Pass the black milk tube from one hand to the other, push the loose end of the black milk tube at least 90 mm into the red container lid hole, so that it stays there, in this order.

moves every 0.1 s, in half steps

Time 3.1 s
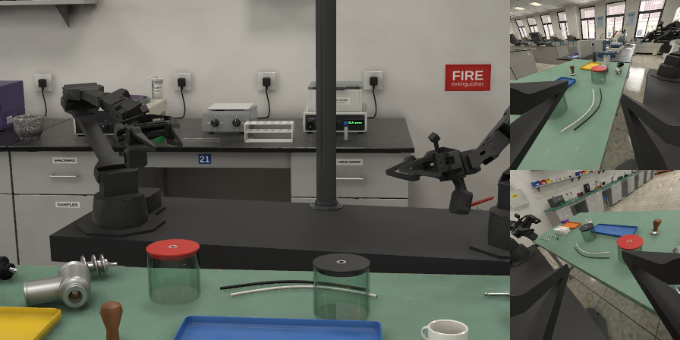C512 R449581698556530423419503442066 L568590658407511466469522592066

R501490497497500499500 L497490499499500503460
L493496495501502497460
L484508486505506491463
L472518474506512481500
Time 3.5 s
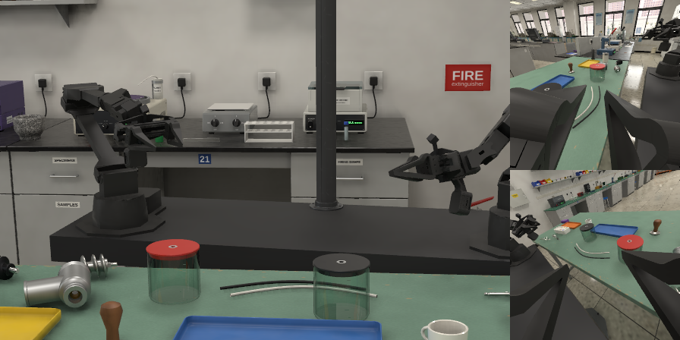C512 R449581698556530423419503442066 L567592658406515468471521594023

L464526462509516473500
L458532456510520466500
L458538454510524462500
L458542451509524460500
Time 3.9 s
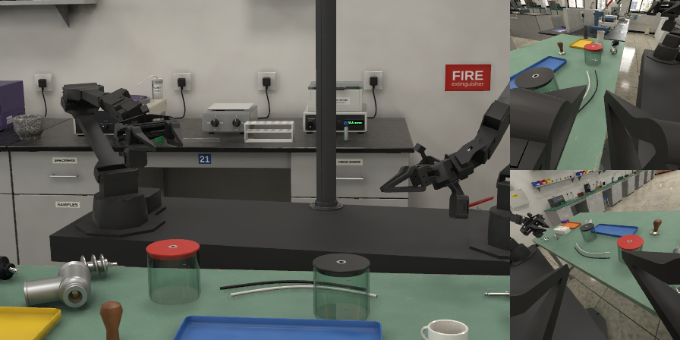C512 R449581698556530423419503442066 L561598652408535480485515598023

L458542449509526460500
L458542449509526460500
L458540449509526460500
L457546448509526460500
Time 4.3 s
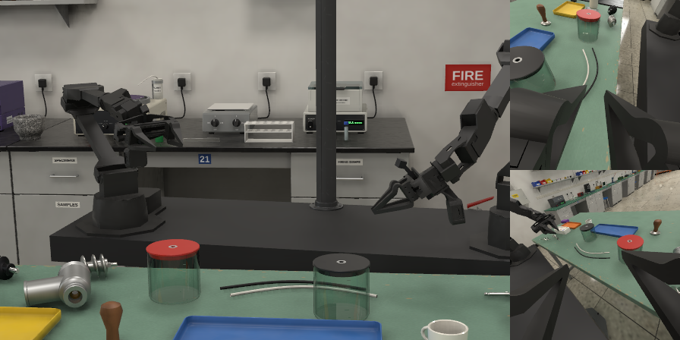C512 R449581698557530423419503442066 L555607644417556496500508600023

L457554448510526462500
L457566452509524464500
L457576463507518472500
L463574474503512483500
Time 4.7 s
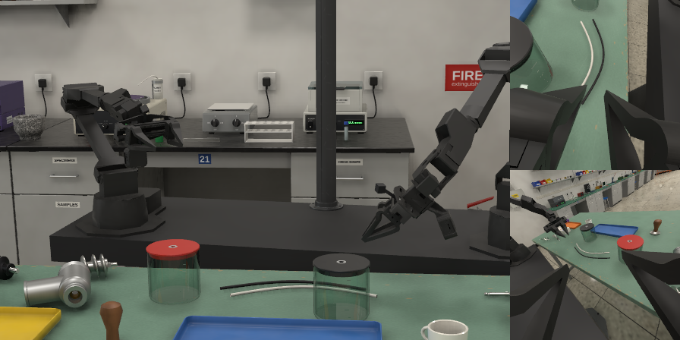C512 R449581698557530423419503442066 L549619638430571509512500599023

L471566485
L480546490499504498500
L487522491
hold
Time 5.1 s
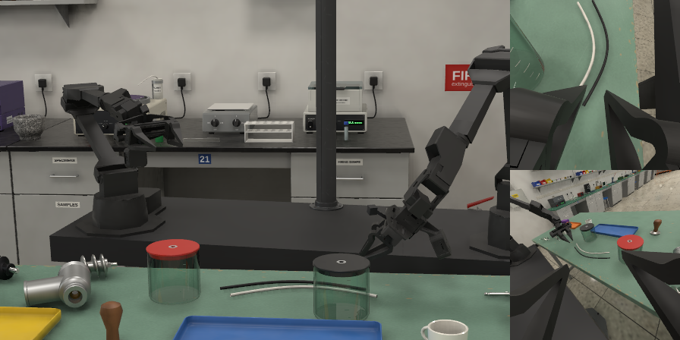C512 R449581698557530423419503442066 L547628637432573511515498599023

hold
L490492494
L487508495
L485526496
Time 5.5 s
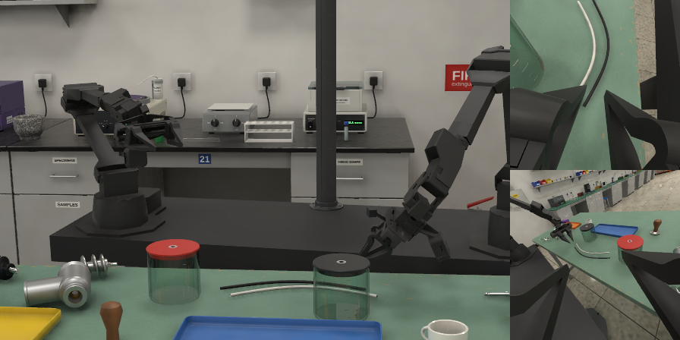C512 R449581698556530423419503442066 L546629637432573511515498599023

L482540500
L482548500
L486546503
L487542502
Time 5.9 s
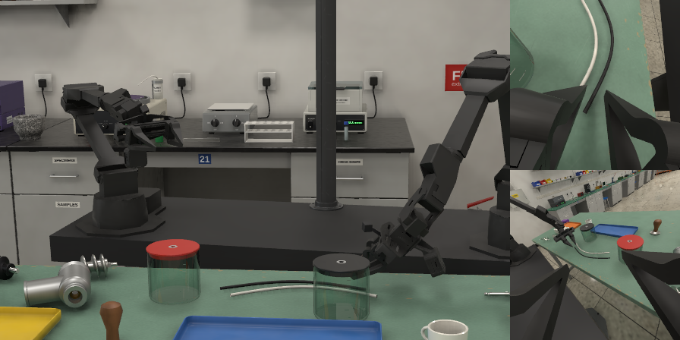C512 R449581698556530423419503442066 L544637637432572511515499599023

L492532502
L494524501
hold
L496504500
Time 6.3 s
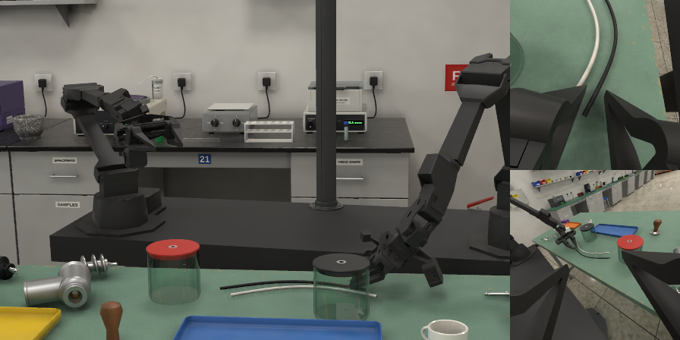C512 R449581698556530423419503442066 L543641637432572511515499599023

hold
hold
L497498499498498501477
hold
hold
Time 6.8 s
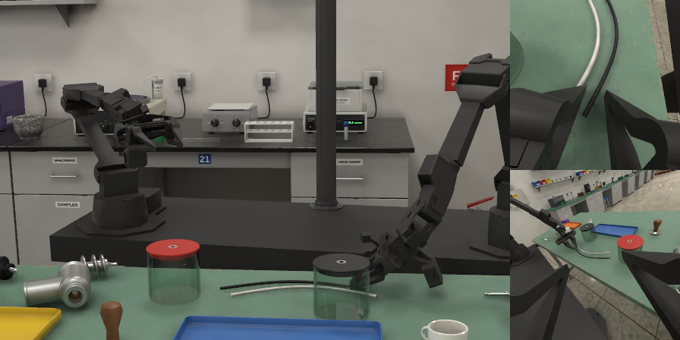C512 R449581698556530423419503442066 L543642637432572510514499599023

hold
hold
hold
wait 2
R510494484498498501484 L496472502501498502500
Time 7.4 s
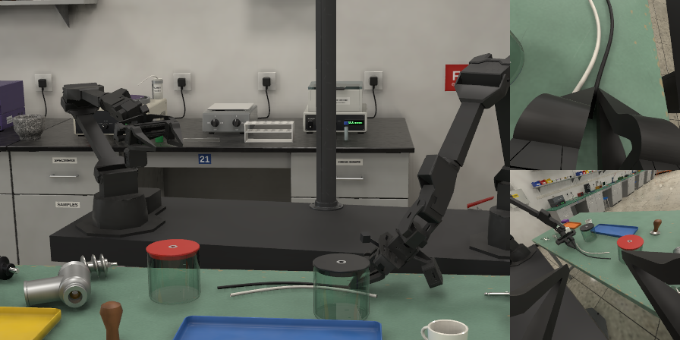C512 R449581698556530423419503442066 L543642637432572510514499599004

R520498468500496504500 L495446504
R530500452502492508500 L492408506501496506500
R534496441504492507500 L481376507496496511500
R540496432504490507500 L464364509495494512500
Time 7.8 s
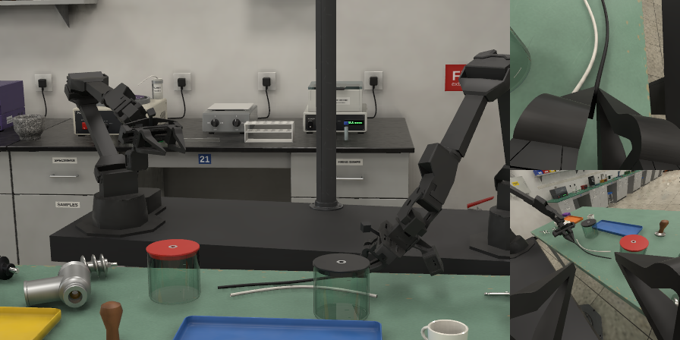C512 R453584692558534426422497438050 L543634638432572510510496599004

R546500426507490505500 L448362512495492512500
R552504424506488508500 L434364515495492513500
R552506424506488508500 L426366518494492514500
R552508424505488511500 L424366517494492514500
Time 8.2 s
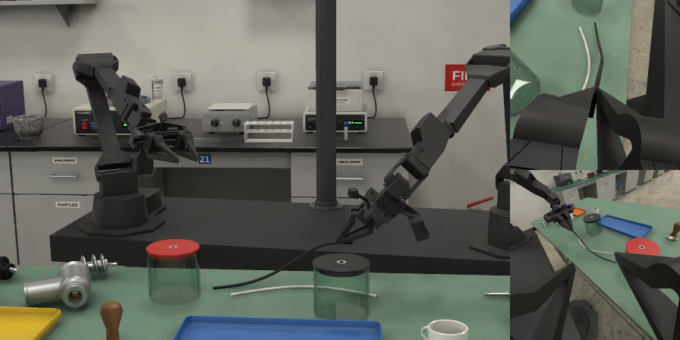C512 R461587681560541432427493432050 L535617641429570507504494600004

R552508424505488511500 L424364517494490514500
R553506421504486513500 L424364517494490514500
R555504420504484513500 L424364517492490515500
R555502422503484514500 L422362518492490515500
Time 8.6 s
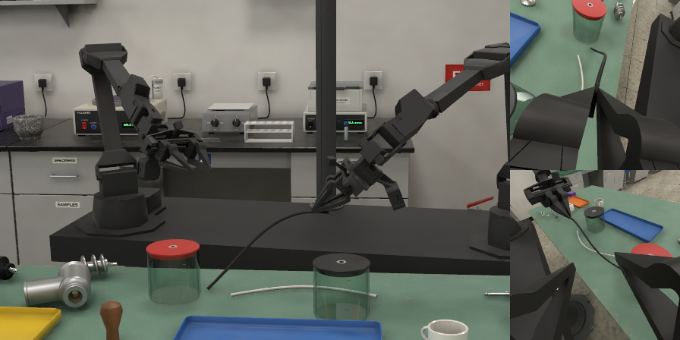C512 R468591670561549438433491426050 L524602644426567503497493600004

R553504425503486514500 L424364517492492515500
R545502433500488513500 L433372517494492514500
R542500444499488512500 L445388516495494512500
R534496452498488510500 L454408511496494511500
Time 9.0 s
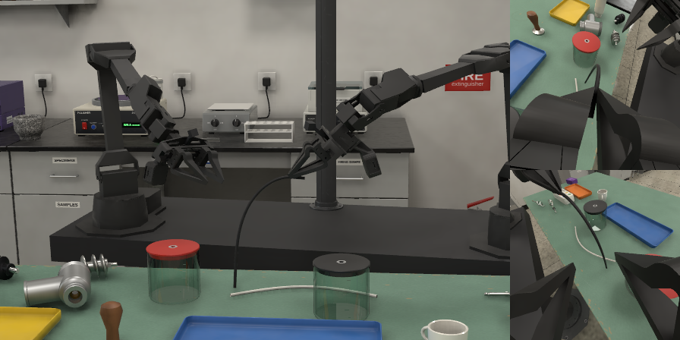C512 R475594659561556444439488422050 L513584647423563498492493599004

R528494457499490507500 L462426509
R519490471 L474446506496498506500
R511488481 L484462503
hold
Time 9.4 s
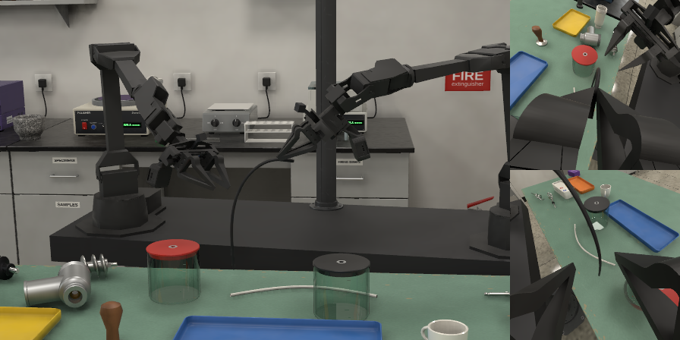C512 R478595655561559447443487419050 L509577648421562496490494599004

hold
hold
hold
hold
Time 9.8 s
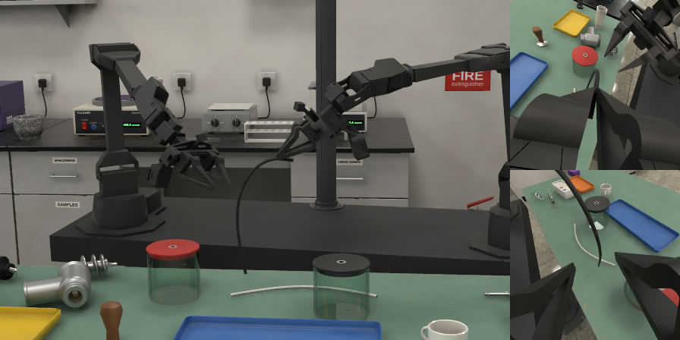C512 R478595655561559447443487419050 L509577648421562495490494599004

hold
hold
hold
hold
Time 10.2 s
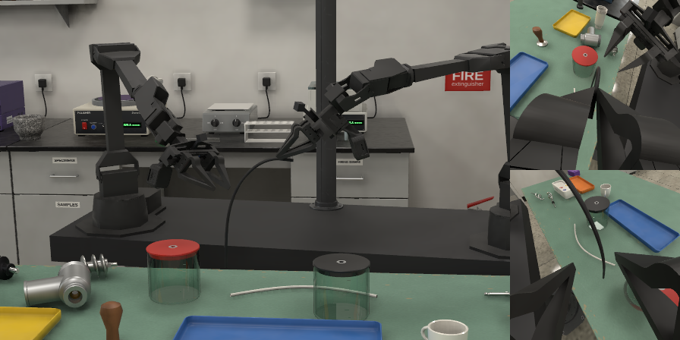C512 R478595655561559447443487419050 L509577648421562495490494599004

hold
hold
hold
hold
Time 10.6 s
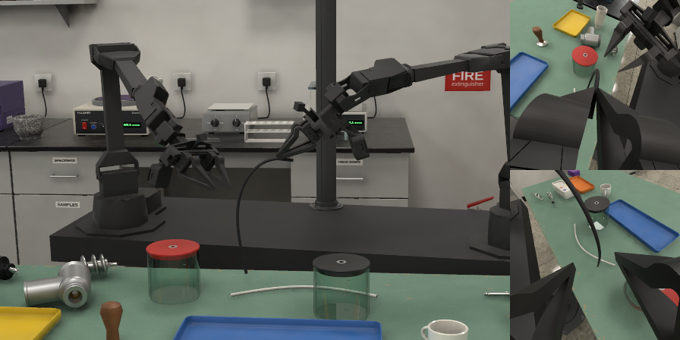C512 R478595655561559447443487419050 L509577648421562495490494599004

hold
hold
hold
hold
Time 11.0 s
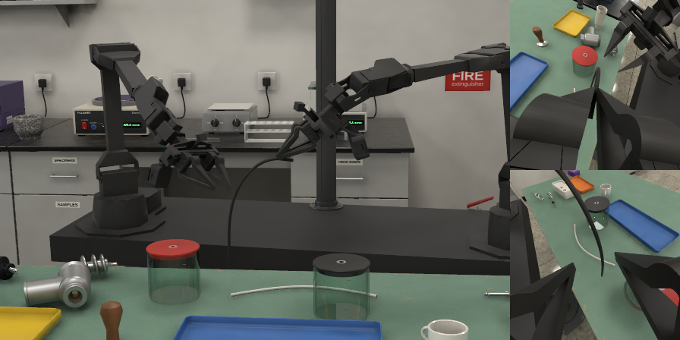C512 R478595655561559447443487419050 L509577648421562495490494599004

hold
hold
hold
hold
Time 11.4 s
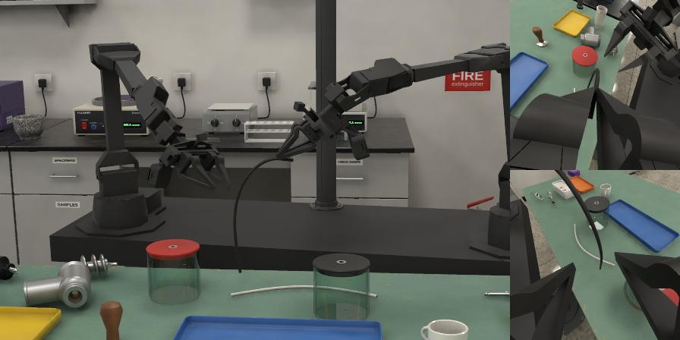C512 R478595655561559447443487419050 L509577648421562495490494599004

hold
hold
hold
hold
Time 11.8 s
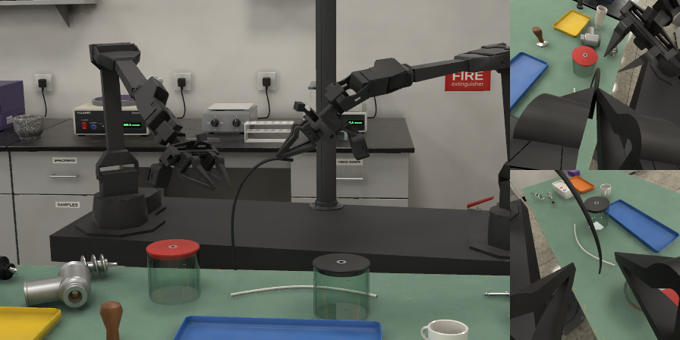C512 R478595655561559447443487419050 L509577648421562495490494599004

hold
hold
hold
hold
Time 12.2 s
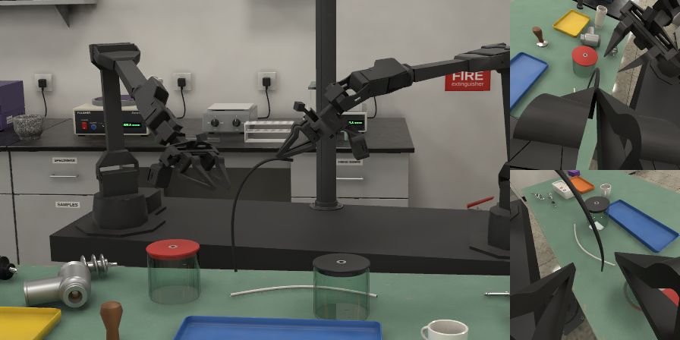C512 R478595655561559447443487419050 L509577648421562495490494599004

hold
hold
hold
hold
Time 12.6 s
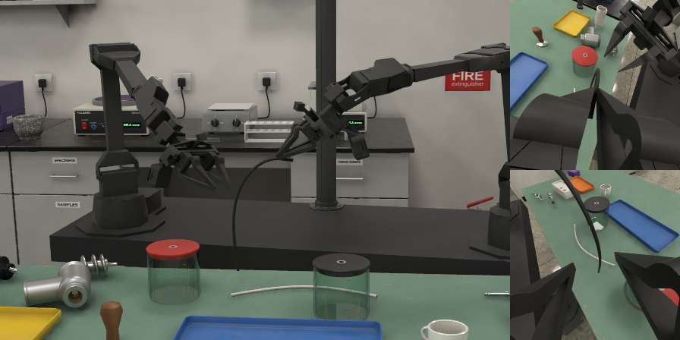C512 R478595655561559447443487419050 L509577648421562495490494599004

hold
hold
hold
hold
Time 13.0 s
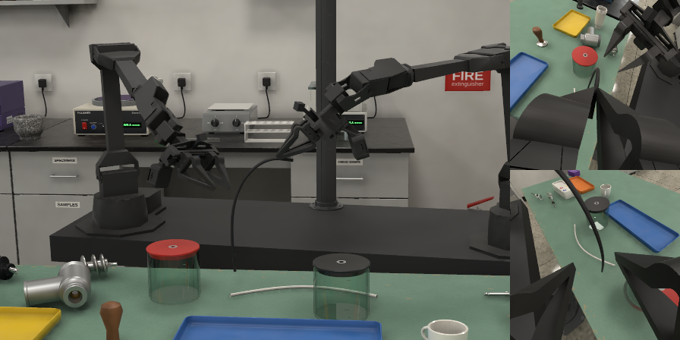C512 R478595655561559447443487419050 L509577648421562495490494599004

hold
hold
hold
hold
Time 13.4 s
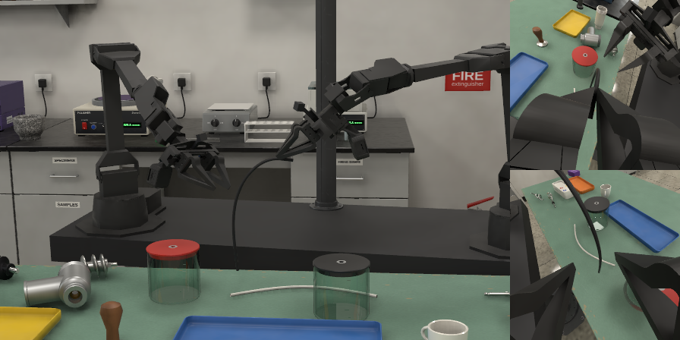C512 R478595655561559447443487419050 L509577648421562495490494599004

hold
hold
hold
R516498479494502496500
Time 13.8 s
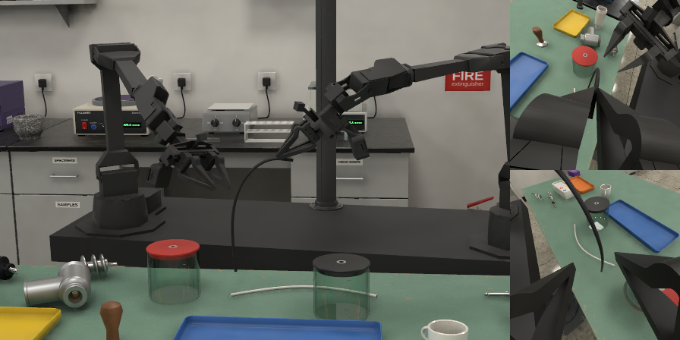C512 R478595655561559447443487419050 L509577648421562495490494599004

R529510464493502495500
R539520452492504493500
R544522449494504492500
R541518451496506491500
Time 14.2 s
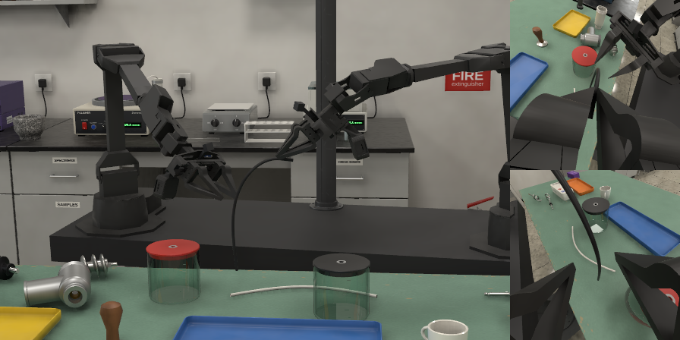C512 R483600650562557446442485420050 L509577648421562495490494599004

R536512456496506491500
R526502467
hold
hold
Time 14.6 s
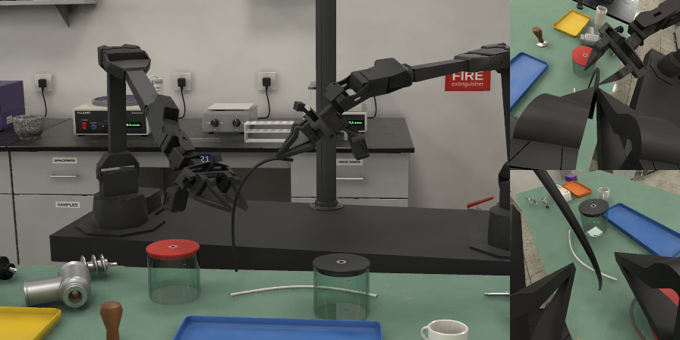C512 R486604645562555444440487421050 L509577648421562495490494599004

hold
hold
hold
R507480492495500498460
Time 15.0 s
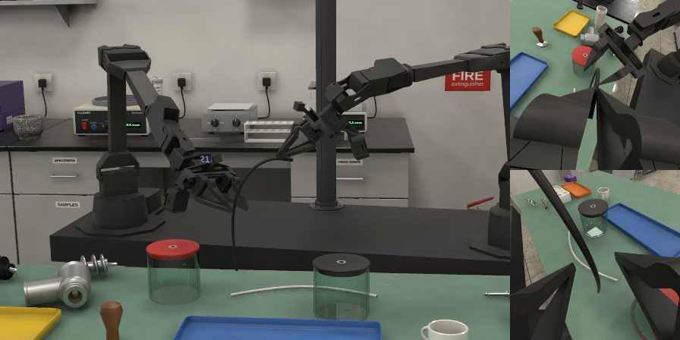C512 R487604645562555444440487421050 L509577648421562495490494599004

R507482492495500498460
R508482494495500498460
R506482495496498497486
R506482495
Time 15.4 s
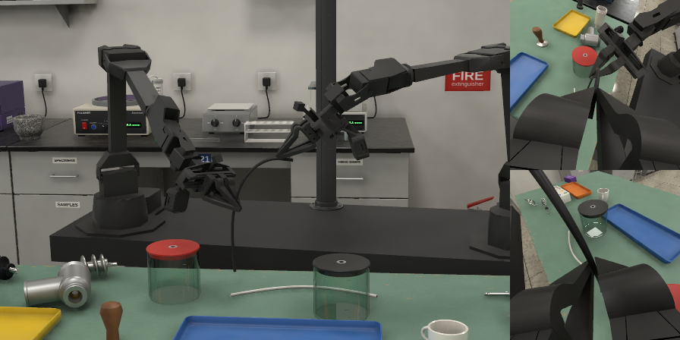C512 R487604645562555444440487421003 L509577648421562495490494599004

hold
R505482491496500497500
hold
hold
R503482492 L498482501497500504540
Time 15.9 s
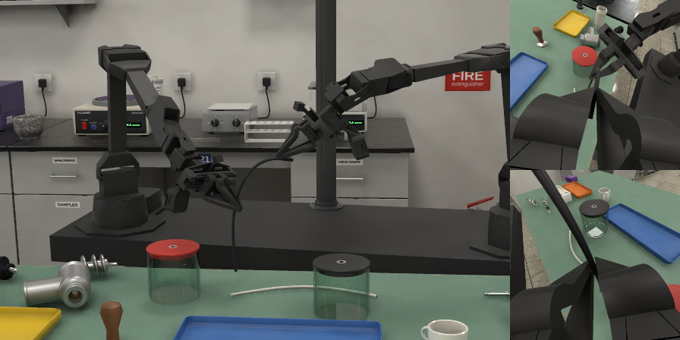C512 R487604645562555444440487421003 L509577648421562495490494599007

L498482501497500504540
L498482501498500505538
hold
hold
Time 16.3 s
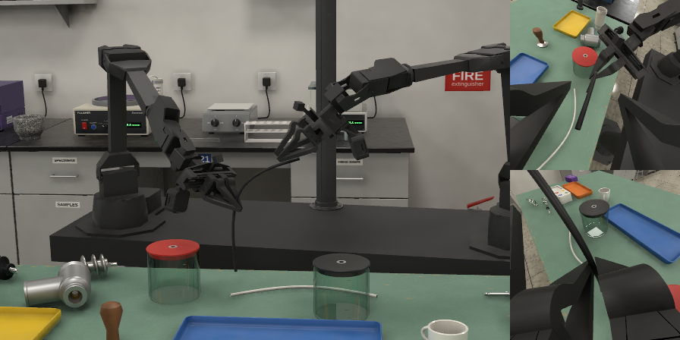C512 R487604645562555444440487421003 L509577648421561495490495599060

hold
L498484501499500503500
hold
L508484503498500505500
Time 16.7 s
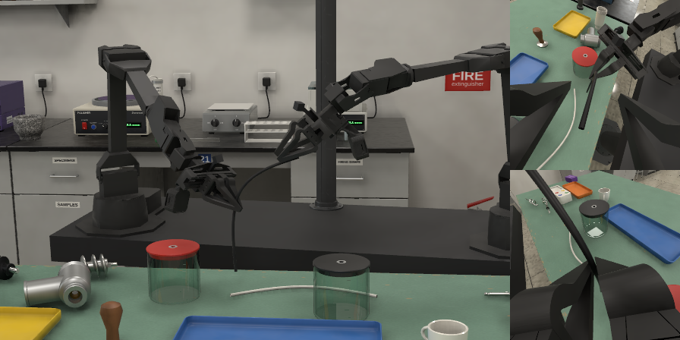C512 R487604645562555444440487421003 L509577648421561495490494599060

L524482504498500510500
L543480506498498514500
L560464504498496519500
R501478493 L566458503499496521500
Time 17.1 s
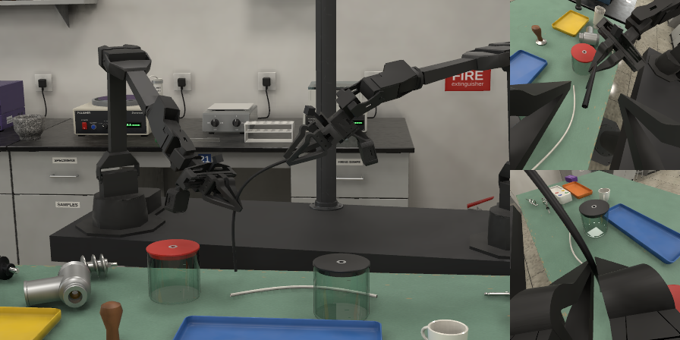C512 R487604645562555444440487421003 L514578649419559496490494599060

R498472492 L561462502499496521500
R492460488496502497500 L549468501500496518500
R483438484
R474412479492504497500 L518472500
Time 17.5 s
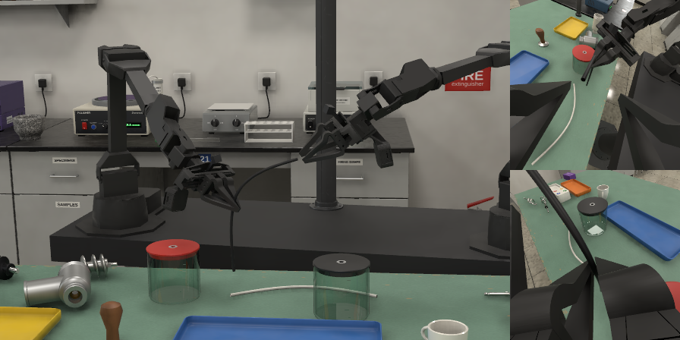C512 R486603644561557445439489421003 L521578649416554495490493599060

R466382476
R459366475487504500500
R449364474487504502500
R442374473488506503500
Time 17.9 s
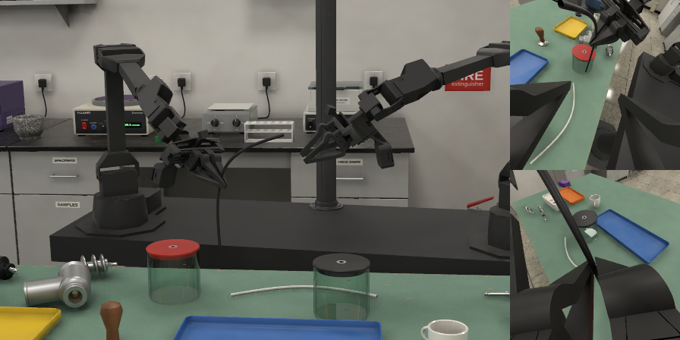C512 R479589641559557443437489423003 L521578649416554495489492599060

R437392471488506503500
R437412471489506501500
R437432471489506501500
R440446473491508500500
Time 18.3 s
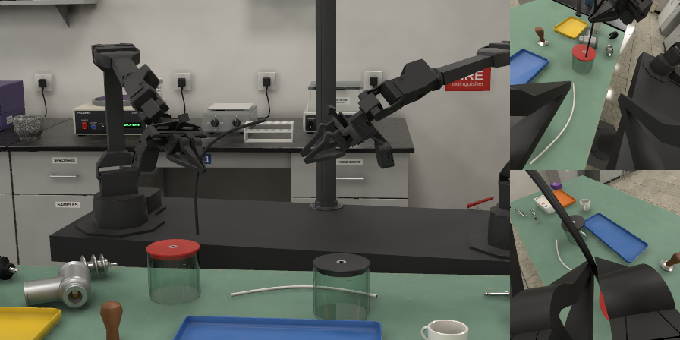C512 R471582637557558441435487425003 L521578649416554495489492599060

R446452475
R453456481491506500500
R459458484
R467460487490504498500
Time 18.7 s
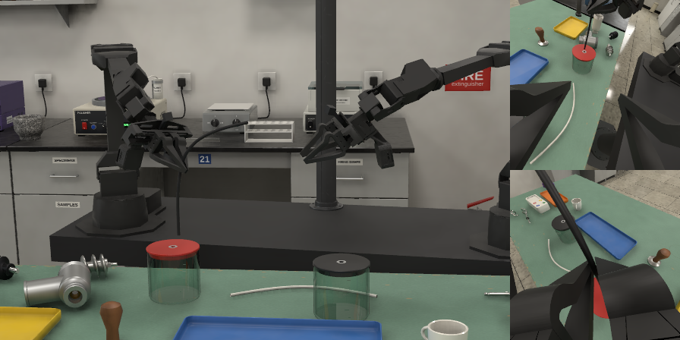C512 R462581633553558439433485427003 L521578649416554495489492599060

R478460491
R486460494
R492462497492502497500
hold
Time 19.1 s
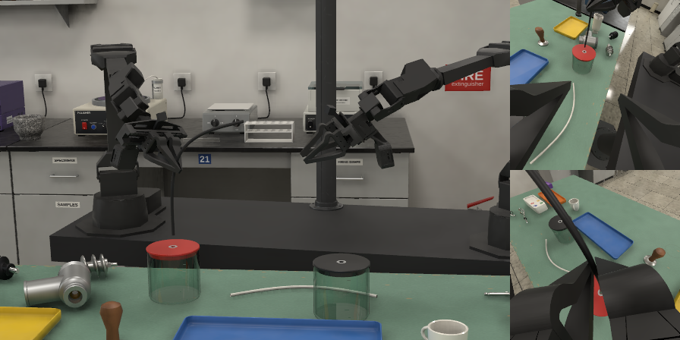C512 R460581632553558438432485428003 L521578649416554495489492599060

hold
hold
hold
hold
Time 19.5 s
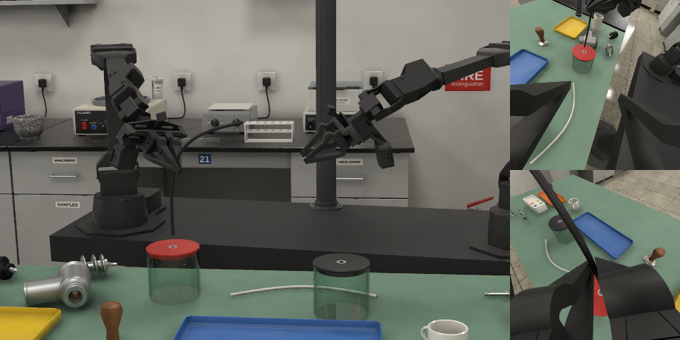C512 R460581632553558438432485428003 L521578649416554495489492599060

R497462499
hold
hold
hold
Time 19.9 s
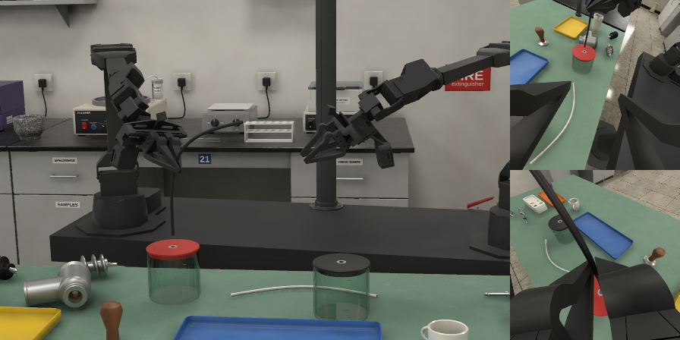C512 R460581632553558438432485428003 L521578649416554495489492599060

hold
hold
hold
hold
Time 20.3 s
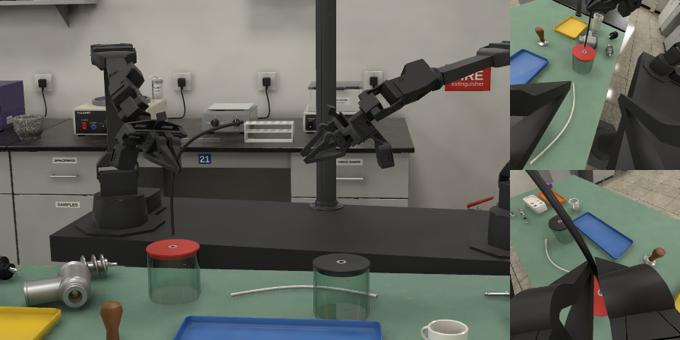C512 R460581632553558438432485428003 L521578649416554495489492599060

hold
hold
hold
hold
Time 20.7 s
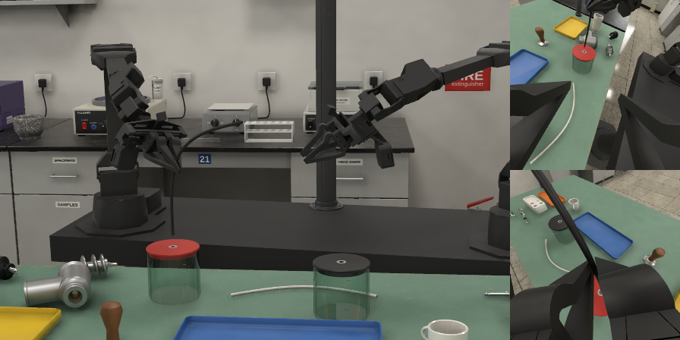C512 R460581632553558438432485428003 L521578649416554495489492599060

hold
hold
hold
hold
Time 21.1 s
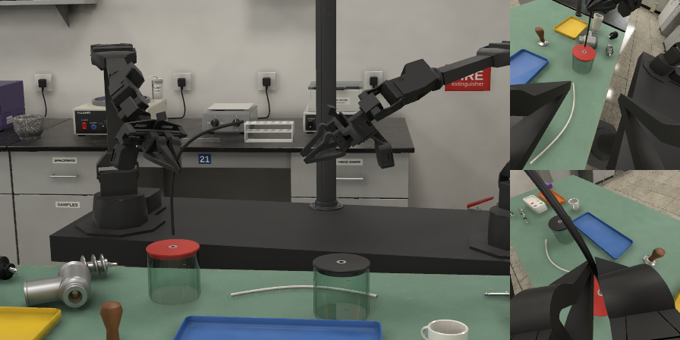C512 R460581632553558438432485428003 L521578649416554495489492599060

hold
hold
hold
hold
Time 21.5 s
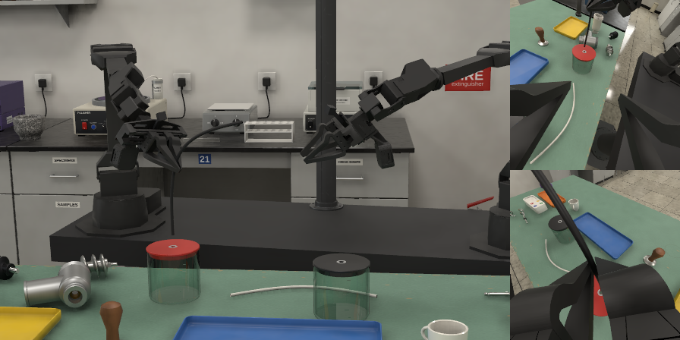C512 R460581632553558438432485428003 L521578649416554495489492599060

R496472502
R496480502493502499500
R495484503
R495488504
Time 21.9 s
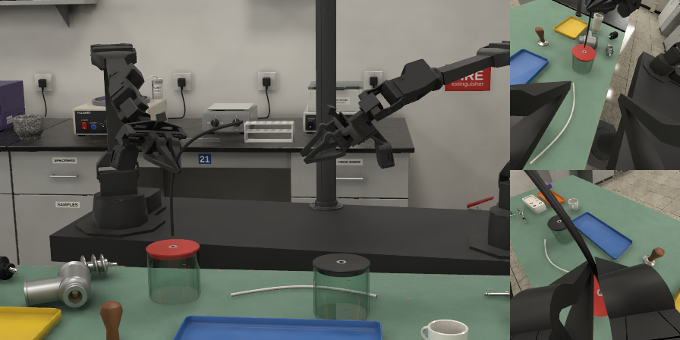C512 R460581632552558438432484428003 L521578649416554495489492599060

R495488504
R495488504
R498488505
R500488504
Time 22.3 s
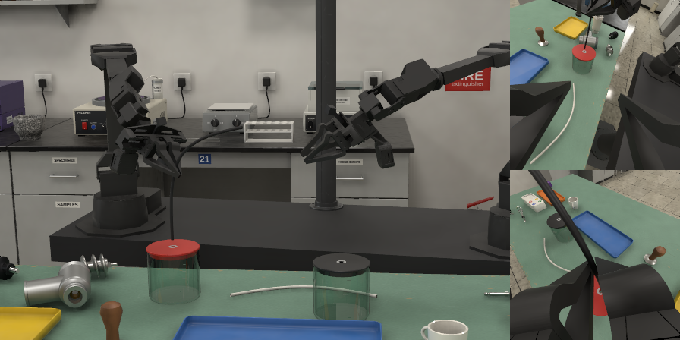C512 R460583633552558437432484428003 L521578649416554495489492599060

R502484504
R502480504495502498500
hold
hold
R503482505493502499500
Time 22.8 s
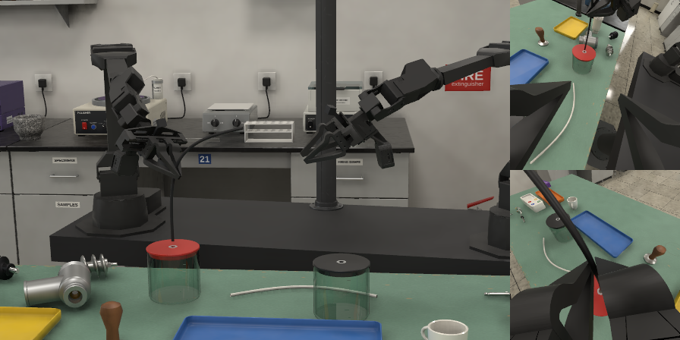C512 R460584633552558437431484429003 L521578649416554495489492599060

R503486505
R504488507493502499500
R505486506493502499500
R504486505493504499500
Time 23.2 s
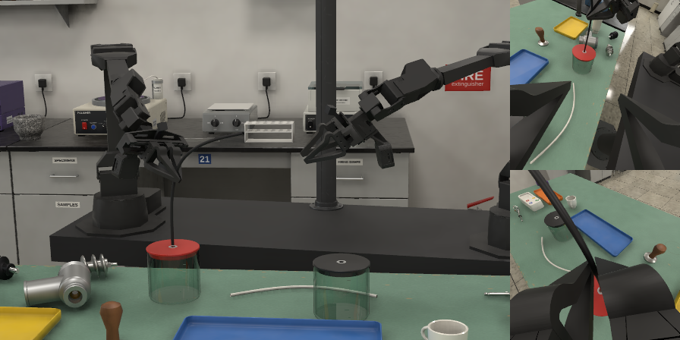C512 R460586633551558436431484430003 L522578649416554495489492599060

R504488505
R503488505492504502500
R503490505492504502500
R503490505492504502500
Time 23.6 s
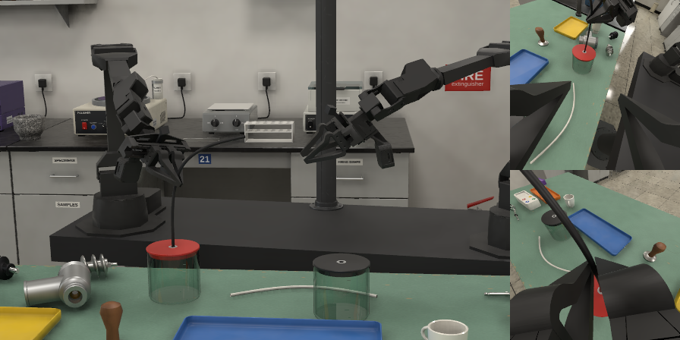C512 R460588633549558435429482432003 L522578649416554495489492599060

R504490507491504500500
R503488505491504500500
hold
hold
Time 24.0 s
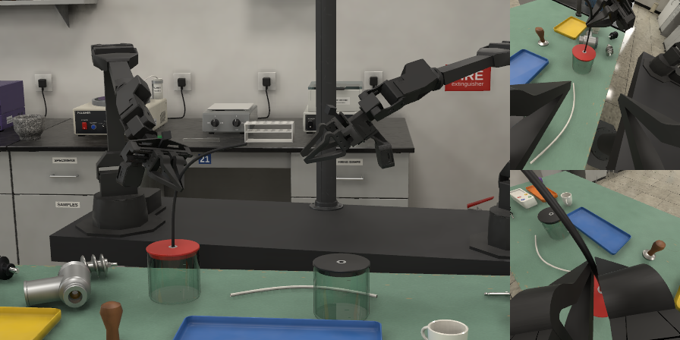C512 R460590633547558433428480433003 L522578649416554495489492599060

hold
hold
hold
hold
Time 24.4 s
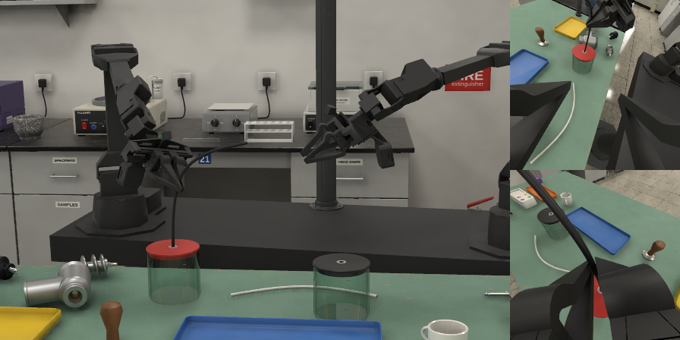C512 R460590633547557433428480433003 L522578649416554495489492599060

hold
hold
hold
R499484503496500495500
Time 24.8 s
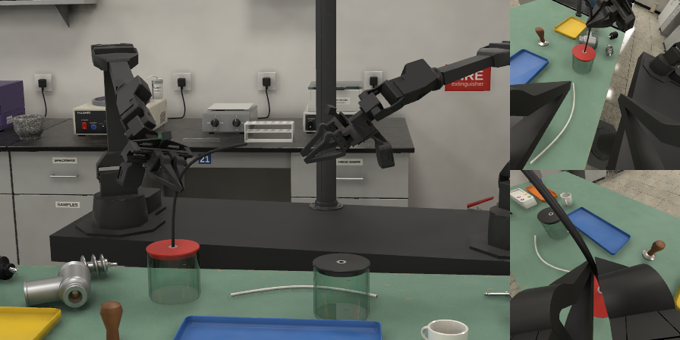C512 R460590633547557433428480433003 L522578649416554495489492599060

R499498503497502495500
R496516500498502492500
R494532496500504491500
R492548493502506490500 L504470498
